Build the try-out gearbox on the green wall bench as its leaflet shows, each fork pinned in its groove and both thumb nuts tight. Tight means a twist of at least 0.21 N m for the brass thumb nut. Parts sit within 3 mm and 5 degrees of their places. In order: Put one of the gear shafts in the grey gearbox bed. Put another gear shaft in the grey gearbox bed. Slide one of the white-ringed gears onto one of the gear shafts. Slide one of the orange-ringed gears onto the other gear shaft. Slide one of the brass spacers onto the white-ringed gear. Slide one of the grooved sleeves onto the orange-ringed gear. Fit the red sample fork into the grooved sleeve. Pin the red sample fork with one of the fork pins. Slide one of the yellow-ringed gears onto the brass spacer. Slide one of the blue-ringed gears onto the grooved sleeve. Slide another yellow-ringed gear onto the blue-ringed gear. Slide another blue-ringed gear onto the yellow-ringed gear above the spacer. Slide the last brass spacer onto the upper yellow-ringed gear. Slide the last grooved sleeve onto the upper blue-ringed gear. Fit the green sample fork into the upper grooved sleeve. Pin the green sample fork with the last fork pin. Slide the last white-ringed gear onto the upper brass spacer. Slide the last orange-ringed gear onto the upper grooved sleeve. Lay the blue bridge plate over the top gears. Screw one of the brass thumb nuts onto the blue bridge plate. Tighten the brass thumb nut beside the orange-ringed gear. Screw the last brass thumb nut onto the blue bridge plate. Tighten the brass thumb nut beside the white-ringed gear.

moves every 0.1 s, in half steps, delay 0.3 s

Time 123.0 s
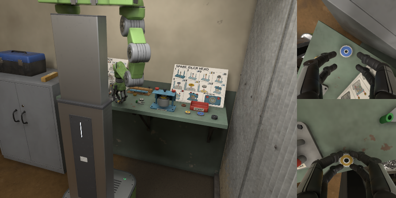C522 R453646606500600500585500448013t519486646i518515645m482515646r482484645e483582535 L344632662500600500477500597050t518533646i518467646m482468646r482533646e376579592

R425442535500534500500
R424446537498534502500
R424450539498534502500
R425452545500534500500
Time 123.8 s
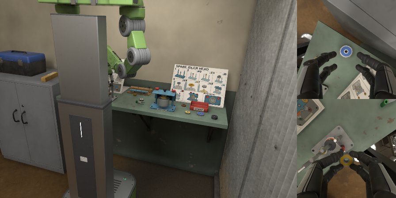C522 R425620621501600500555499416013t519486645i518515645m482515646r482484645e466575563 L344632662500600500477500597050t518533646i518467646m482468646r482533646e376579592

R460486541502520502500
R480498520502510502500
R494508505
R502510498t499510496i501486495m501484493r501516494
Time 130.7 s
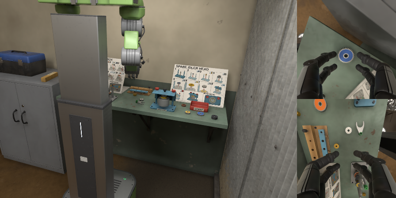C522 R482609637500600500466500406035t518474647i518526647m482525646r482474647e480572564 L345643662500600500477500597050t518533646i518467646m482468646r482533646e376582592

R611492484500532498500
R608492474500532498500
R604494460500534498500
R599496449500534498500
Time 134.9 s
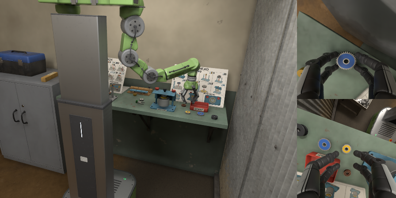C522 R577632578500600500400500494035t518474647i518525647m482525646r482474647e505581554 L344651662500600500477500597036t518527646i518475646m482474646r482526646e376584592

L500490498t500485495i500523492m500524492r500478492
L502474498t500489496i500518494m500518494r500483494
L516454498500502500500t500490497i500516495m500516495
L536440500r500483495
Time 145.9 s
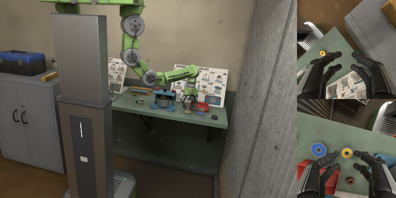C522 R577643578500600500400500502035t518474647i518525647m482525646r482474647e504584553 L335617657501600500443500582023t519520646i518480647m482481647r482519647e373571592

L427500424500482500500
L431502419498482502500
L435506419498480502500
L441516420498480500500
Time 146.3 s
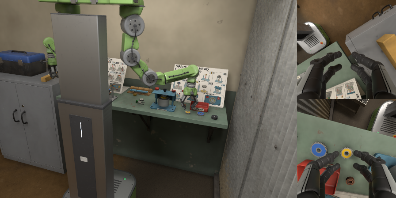C522 R577643578500600500400500502035t518474647i518525647m482525646r482474647e504584553 L317617644501600501433500574023t519520646i518480647m482481647r482519647e369571589

L458542428498486500500e498512480
L475568438498492502500e510522479
L491574455500494502500
L496564468
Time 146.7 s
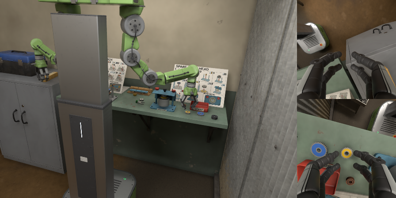C522 R577643578500600500400500502035t518474647i518525647m482525646r482474647e504584553 L302620624501600500422500563023t519520646i518480647m482480647r482519647e365572584

L498544482500498502500
L501528492
L502514496
hold
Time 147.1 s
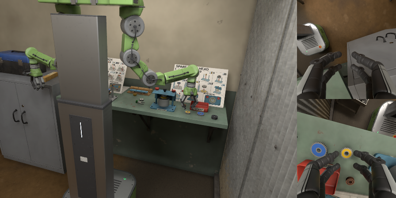C522 R577642578500600500400500502035t518474647i518525647m482525646r482474647e504585553 L299633616501600501420500560023t519520646i518480647m482480647r482519647e367576581

hold
hold
hold
hold
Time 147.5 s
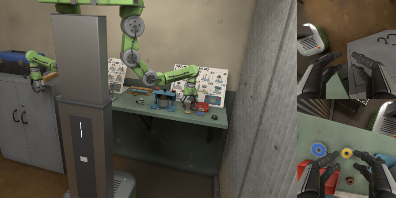C522 R577643578500600500400500502035t518474647i518525647m482525646r482474647e504585553 L300637615500600500420500560023t519520646i518480647m482480647r482519647e368578581

L500500500
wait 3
R498510496
R497522494
R497530492
R497532494t500504500i500497500m500498501r500503500
R500526496t500506500i500494500m500492501r500506500
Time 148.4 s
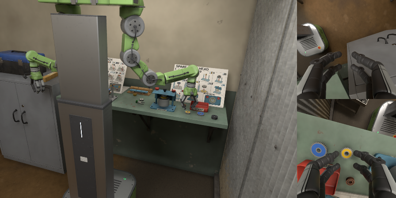C522 R576644578500600500400500503035t518474647i518525647m482525646r482474647e504586553 L300637615500600500420500560023t519520646i518480647m482480647r482519647e368578581

R500518498m500490501
R500508498t500506500i500494500m500494500r500506500
Rt500505500i500494500m500495500r500506500
Rt500504498i500495498m500494497r500505498
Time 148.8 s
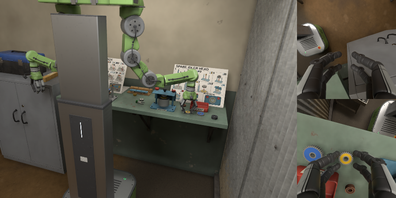C522 R576650577500600500400500502028t518479647i518522647m482522647r482478647e503587553 L300637615500600500420500560023t519520646i518480647m482480647r482519647e368578581

Rt500508496i500489495m500486494r500512495
R500500498t500510495i500484493m500482492r500515493
R500486500t500509497i500487495m500486495r500513495
R500468498t500507498i500490497m500489496r500511496
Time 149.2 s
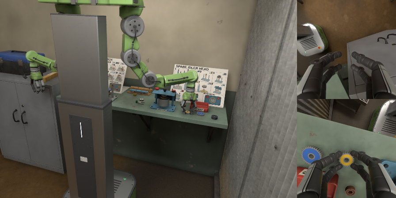C522 R576651577500600500400500502019t518482647i518517647m482517647r482482647e503587553 L299637615500600500420500560023t519520646i518480647m482480647r482519647e368578581

R493440493
R487416489t500507497i500489496m500488495r500512495
R481402496t500509497i500487495m500486495r500514495
R477398507500498502500t499510496i500485494m500484494r500516494
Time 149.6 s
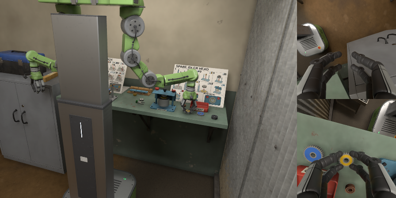C522 R576648577500600500400500502015t519484646i518515645m482514645r482484646e503586553 L300637615500600500420500560023t519520646i518480647m482480647r482519647e368578581

R473404529500496502500t499510496i500484493m500483493r500517493
R472412551498492502500
R465424568498492502500
R458436575500492502500
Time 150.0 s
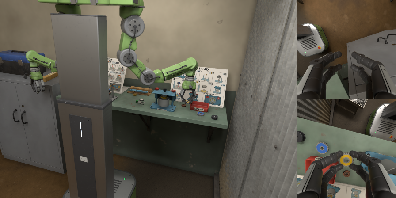C522 R572626577501600501400501502014t519485646i518515646m482514646r482484646e501580553 L300637615500600500420500560023t519520646i518480647m482480647r482519647e368578581

R448450578500488502500
R438466579500486502500
R432482578500486502500
R428492578502486502500
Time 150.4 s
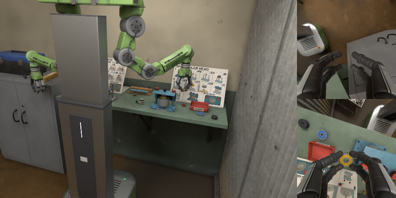C522 R565611590501600500400501497014t519485646i518515645m482514646r482484645e500575556 L300637615500600500420500560023t519520646i518480647m482480647r482519647e368578581

R426498577502486502500
R424498577500486502500
R422498573500486502500
R417498566502486500500
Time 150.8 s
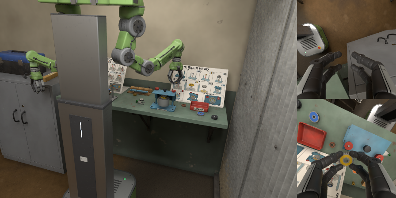C522 R549607610501600500401501485014t519485646i518515645m482514646r482484645e496572561 L299637615500600500420500560023t519520646i518480647m482480647r482519647e368578581

R412498558502486500500
R407498549502486502500
R402500541502486502500
R400500537502486502500
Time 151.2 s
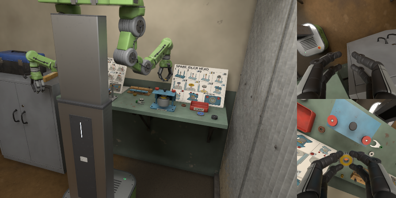C522 R531607626501600499403501474014t519485646i518515645m482514646r482484645e491572566 L300637615500600500420500560023t519520646i518480647m482480647r482519647e368578581

R399500533500486502500
R401498531500486502500
R398500527500486502500 L502498498
R396502520500486502500
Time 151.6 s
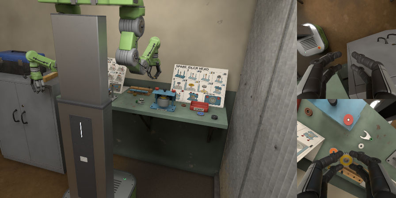C522 R510607635501600500407501464014t519485646i518515645m482514646r482484645e486572568 L299637615500600500420500560023t519520646i518480647m482480647r482519647e368578581

R394504510502486502500t499510496i501485494m501484493r501517493
R394504502502486502500
R395506496500488502500
R396506491500488502500
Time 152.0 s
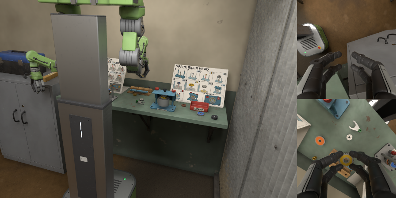C522 R487607641501600499411501455014t519485646i518515645m482514646r482484645e480573570 L300637615500600500420500560023t519520646i518480647m482480647r482519647e369578581

R396506489500486502500
R396506489500486502500
R394508490500486502500
R394508492500486504500
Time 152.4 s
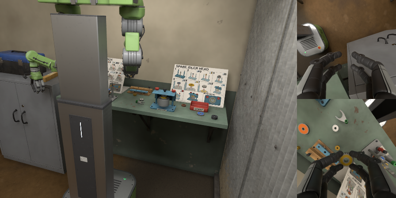C522 R466609641501600500415501447014t519485646i518515645m482514645r482484645e476574570 L299637615500600500420500560023t519520646i518480647m482480647r482519647e369578581

R396506491500486504500i501485494m501484494r501517493
R400506491500488502500i501485494m501484494r501517493
R412508490500488502500i501485494m501484494r501517493
R429510492500490502500i501485494m501484493r501517493
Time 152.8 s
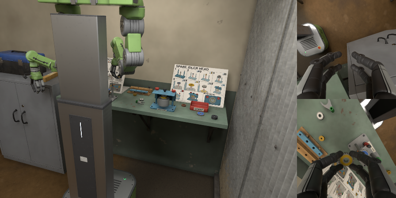C522 R440611639501600500422500437014t519485646i518515645m482514645r482484645e466576574 L299637615500600500420500560023t519520646i518480647m482480647r482519647e369578581

R461514496i501485494m501484493r501517493
R488514497i501485494m501484493r501517493
R500510498i501485494m501484493r501517493
R502504498i502485494m502484493r502517493
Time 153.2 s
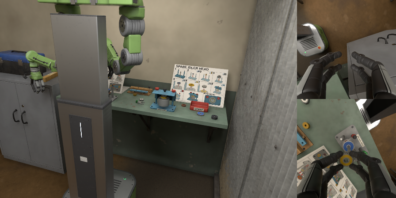C522 R422613638501600499427500431014t519485646i518515645m482514646r482484645e459577577 L299637615500600500420500560023t519520646i518480647m482480647r482519647e369578581

Ri502485494m502484493r502517493e509464487
R502500498i502485494m502484493r502517493
Ri502485494m502484493r502517493e509462487
R502498498i502485494m502484493r502517493
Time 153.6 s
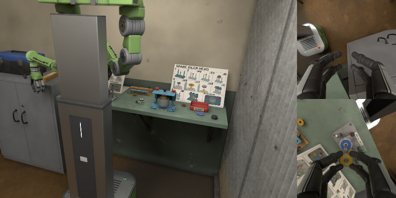C522 R421616638500600500427500431014t519485646i518515645m482514646r482484645e459579577 L300637615500600500420500560023t519520646i518480647m482480647r482519647e369578581

Ri502485494m502484493r502517493e509460487
Ri502485494m502484493r502517493e509460487
Ri502485494m502484493r502517493
Ri502485494m502484493r502517493e507462487
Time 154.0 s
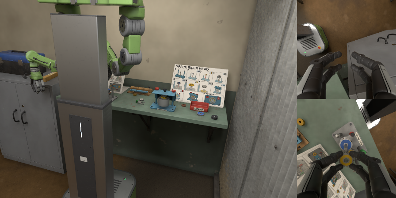C522 R421616638500600500427500431014t519485646i518515645m482514646r482484645e460579577 L299637615500600500420500560023t519520646i518480647m482480647r482519647e369578581

Ri502485494m502484493r502517493e509460487
R504498496i502485494m502484493r502517493
Ri502485494m502484493r502517493
Ri502485494m502484493r502517493
Ri502485494m502484493r502517493
Ri502485494m502484493r502517493
R506500495i502485494m502484493r502517493
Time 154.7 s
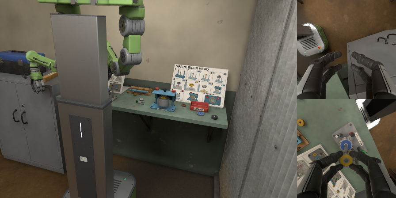C522 R421616638500600500427500432014t519485646i518515645m482514646r482484645e460579576 L299637615500600500420500560023t519520646i518480647m482480647r482519647e369578581

R513500487i502485494m502484493r502517493
R516500482i502486494m502484493r502517493
R518504482i502486494m502484493r502517493
R515510486i502485494m502484493r502517493e511502487
R507514493i502485494m502484493r502517493e505500493
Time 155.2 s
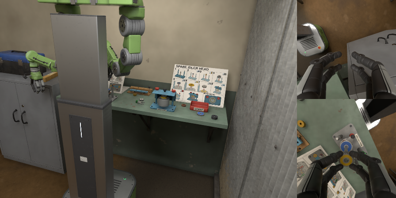C522 R423616636500600500427500431014t519485646i518515645m482514646r482484645e461579575 L299637615500600500420500560023t519520646i518480647m482480647r482519647e369578581

R502514496i502485494m502484493r502517493e502502498
R500514498i502486494m502484493r502517493e502502498
R502512498i502486494m502484493r502517493e502502498
R502510498i502486494m502484493r502517493e502504498
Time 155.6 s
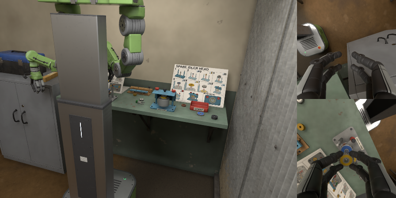C522 R425619634500600500427500431014t519485646i518515645m482514646r482484645e463580572 L299637615500600500420500560023t519520646i518480647m482480647r482519647e369578581

R502508498i502486494m502484493r502517493e500504500
Ri502486494m502484493r502517493e500502500
Ri502486494m502484493r502517493
Ri502486494m502484493r502517493
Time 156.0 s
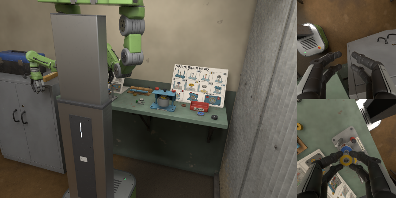C522 R425622634500600499427500431014t519485646i518515645m482514646r482484645e463581572 L299637615500600500420500560023t519520646i518480647m482480647r482519647e369578581

Ri503486494m502484493r502517493
R502504496i503486494m503484493r503517493
R502512496i503486494m503484493r503517493
R502524498i503486494m503484493r503517493
R502536496i503486494m503484493r503517493
R504538496i503486494m503484493r503517492
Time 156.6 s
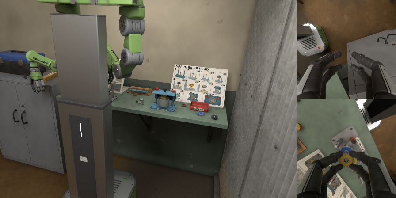C522 R425623634500600500427500432014t519485646i518515645m482514646r482484645e463581571 L299637615500600500420500560023t519520646i518480647m482480647r482519647e369578581

R502530496i503486494m503484493r503517492
R502520498i503486494m503484493r503517493
R502512498i503485494m503484493r503517493
R502508496t499505498i501492497m501492497r501509497
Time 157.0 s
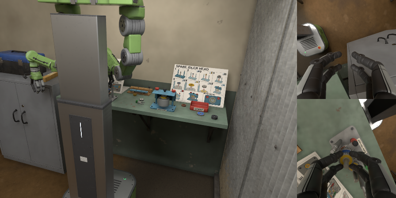C522 R425630634500600499427500431014t519485646i518515645m482514646r482484645e464584570 L299637615500600500420500560023t519520646i518480647m482480647r482519647e369578581

Rt500501500i500499500m500499500r500501500
Rt500499500i500501500m500501500r500499500
R502500498t500499500i500502500m500501500r500499500
Rt500498500i500502500m500502500r500498500
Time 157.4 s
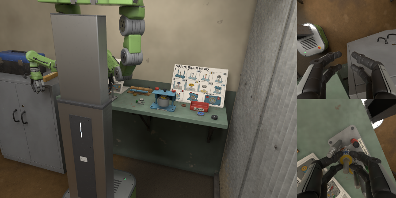C522 R425633634500600500427500432015t519484646i518515645m482514646r482484646e464585570 L299637615500600500420500560023t519520646i518480647m482480647r482519647e369578581

Rt500497500i500502500m500503500r500498500
Rt500496500i500503500m500504500r500496500
Rm500504500
Rt500499500i500503500
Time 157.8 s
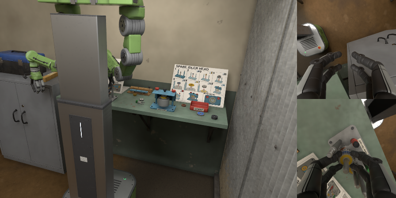C522 R425633634500600500427500432020t519482646i518518646m482516646r482482646e464585570 L299637615500600500420500560023t519520646i518480647m482480647r482519647e369578581

Rr500497500
Ri500502500
Ri500501500
Ri500499500
Rr500501500
Rr500502500
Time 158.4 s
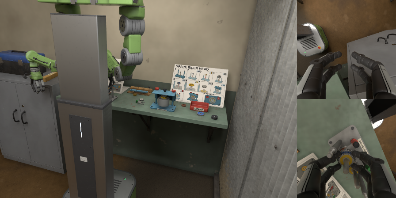C522 R425633634500600500427500431026t519479646i518521646m482520645r482477645e464585570 L299637615500600500420500560023t519520646i518480647m482480647r482519647e369578581

R502492498r500503500
R502476498m500501501
R502454498i500501500m500502500r500501500
R502432498t500499501i500502501m500502501r500499501
R511424493t500493501i500507501m500507501r500493501
R530434485500504500500t500488501i500512501m500511501r500488501
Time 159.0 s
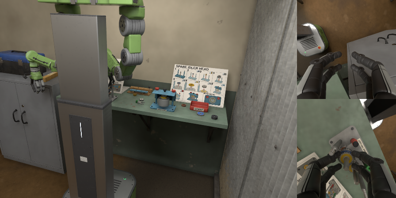C522 R425628634500600500427500431025t519479646i518520646m482521646r482480645e464584570 L299637615500600500420500560023t519520646i518480647m482480647r482519647e369578581

R555456474500508498500m500510500
R578476461498510498500 L502498498500500500500
R594490455498510500500r500496500
R596494455500512500500r500498500
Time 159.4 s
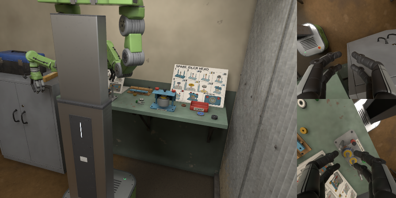C522 R432614631500600501425500434045t519469647i518530647m482530647r482471647e467579567 L299637615500600500420500560023t519520646i518480647m482480647r482519647e369578581

R588496458500512498500m500501500
R574496463498510498500
R553502474498506498500
R530510485
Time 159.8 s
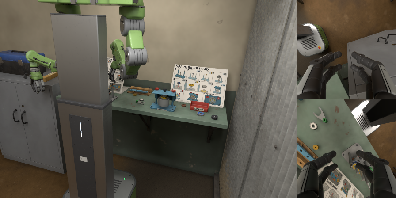C522 R449613623499600501420500439049t519467647i518532647m482533647r482467647e474578557 L300637615500600500420500560023t519520646i518480647m482480647r482519647e368578581

R513512492500502498500
R506506497500502498500
hold
hold
